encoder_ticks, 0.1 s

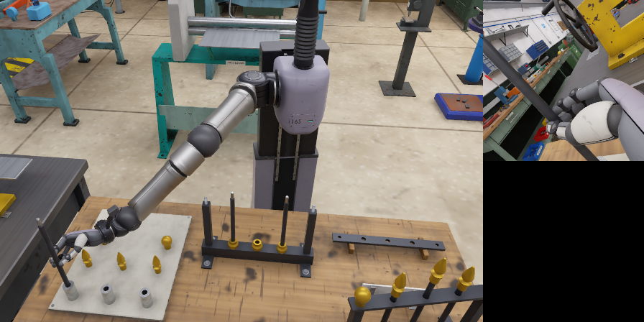R joints 88 30 -37 49 29 40 107, 561 -671 141, 96 -27 0, -27 -96 0, 7, tips 12 33 105, 18 52 106, 2 52 106, -8 34 55. Torso joints 828. Base. Camera 1177 -276 906, -79 6 -61, 7 100 0
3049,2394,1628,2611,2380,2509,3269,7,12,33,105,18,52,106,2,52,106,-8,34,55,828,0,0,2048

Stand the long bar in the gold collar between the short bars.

3127,2379,1597,2679,2336,2510,3291,0,13,48,99,18,45,104,3,46,103,-8,34,55,828,0,0,2048
